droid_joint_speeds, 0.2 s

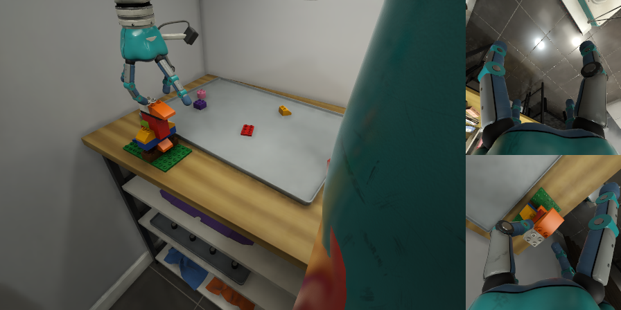R joints 46 55 -44 86 69 -91 -55, 494 -362 171, 0 0 -100, 3 100 0, 45, tips 0 -29 123, 92 0 112, 0 29 123, -95 0 109. L joints -55 49 40 137 -113 93 -88, 99 518 185, 0 0 -100, 0 -100 0, 126, tips 0 73 123, 73 0 123, 0 -73 123, -73 0 123. Torso joints 592. Base. Head -58 40. Camera 121 -72 376, 41 -65 -64, -85 -53 0

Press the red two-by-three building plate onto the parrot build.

[0.01, 0.00, 0.00, 0.00, 0.00, -0.01, 0.01, 0.64, 0.000, 0.000, 0.000, 0.000, 0.000, 0.000, 0.000, 0.000, 0.000, 0.000, 0.000, 0.000, 0.00, 0.00, 0.00, 0.00, 0.00, 0.00, 0.00, 0.00, 0.000, 0.000, 0.000, 0.000, 0.000, 0.000, 0.000, 0.000, 0.000, 0.000, 0.000, 0.000, 0.000, 0.000, 0.000, 0.00, 0.00, 0.00]
